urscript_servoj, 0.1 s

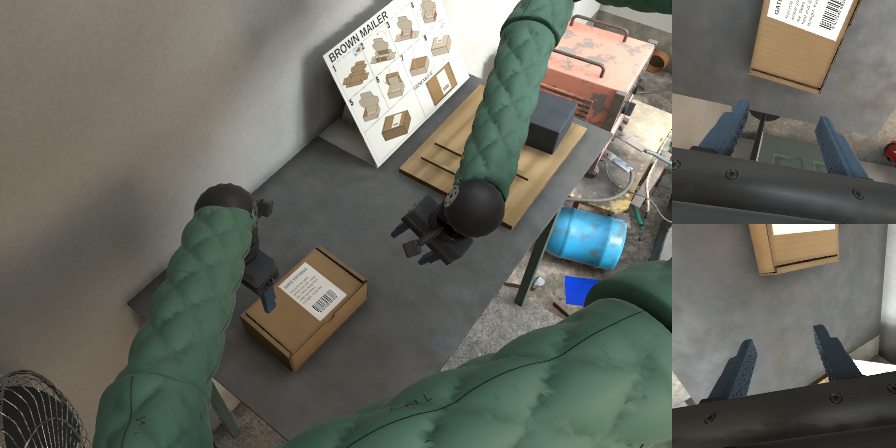R joints 76 8 -111 118 37 -87 20, 527 193 175, 49 8 -87, 85 14 50, 60. L joints 85 74 -108 114 78 -70 -38, 629 474 211, 0 0 -100, -99 -17 0, 70. Torso joints 900. Camera 125 673 1041, 49 -38 -79, -67 -74 -6
servoj([1.3310, 0.1315, -1.9428, 2.0539, 0.6532, -1.5099, 0.3563]) # right
rq_move(116) # right
servoj([1.4904, 1.2987, -1.8877, 1.9972, 1.3670, -1.2203, -0.6644]) # left
rq_move(93) # left
set_torso([0.900])

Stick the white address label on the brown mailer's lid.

halt
